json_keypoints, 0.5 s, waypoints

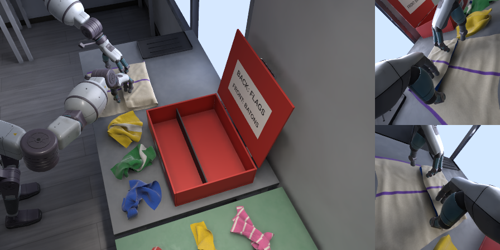R 794 -31 53, 1 1 -100, 70 71 1, 60, tips 21 18 153, 30 98 155, 6 99 155. L 796 155 53, 1 0 -100, -70 71 -1, 60, tips 22 -18 153, 30 -98 155, 5 -99 154. Base. Camera 737 -1238 1254, 20 59 -78, 95 -32 0
{"right": {"points": [792.2, -32.1, 173.1, 765.7, -59.8, 52.6, 821.9, -3.0, 53.6], "thumb": [21.3, 18.1, 153.4], "index": [29.8, 98.1, 154.7], "middle": [6.0, 98.7, 154.8]}, "left": {"points": [794.8, 155.2, 172.6, 768.0, 183.5, 52.2, 824.5, 126.5, 53.0], "thumb": [21.8, -17.9, 153.1], "index": [30.2, -98.4, 154.8], "middle": [5.4, -98.7, 153.9]}, "base": [0.0, 0.0, 0.000]}

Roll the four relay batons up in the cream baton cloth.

{"right": {"points": [815.5, -32.3, 172.3, 788.5, -60.1, 51.9, 844.6, -3.2, 52.7], "thumb": [21.5, 17.4, 153.5], "index": [29.8, 98.3, 154.7], "middle": [6.1, 98.2, 155.0]}, "left": {"points": [816.9, 153.9, 170.9, 789.6, 182.3, 50.7, 846.0, 125.4, 51.2], "thumb": [22.0, -18.1, 153.1], "index": [29.2, -98.3, 154.7], "middle": [5.4, -98.8, 153.9]}, "base": [0.1, 0.0, 0.000]}
